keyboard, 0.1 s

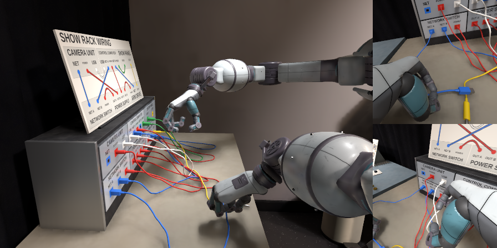R -12 271 884, 12 88 -46, -96 -1 -27, 21, tips 24 29 134, 25 87 135, 9 54 93. L 109 452 659, -8 94 34, 98 1 21, 0, tips 24 -48 133, 28 -65 136, 9 -55 79. Base. Camera 1275, 0 26 97, 100 1 0

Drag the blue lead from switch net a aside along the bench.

R> x1 L> d1 f5 s8
